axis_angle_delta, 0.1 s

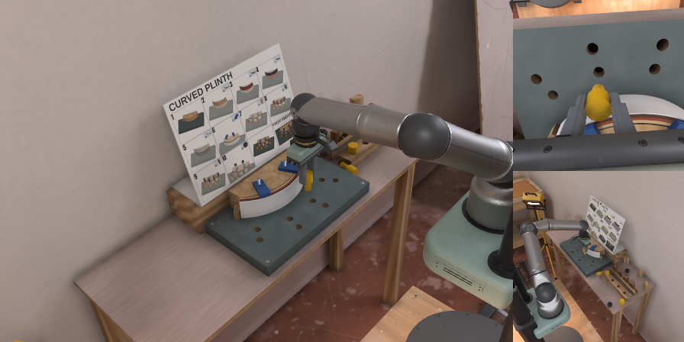R 462 265 963, 0 0 -100, -3 100 0, 28. Base. Camera -337 1166 1958, 58 -52 -63, -71 -70 -7

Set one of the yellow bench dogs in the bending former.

position: -1.1 5.5 -1.4; rotation: 0.18 -0.17 -0.97 1.0; gripper: 0.0
base: 0.0 0.0 0.0
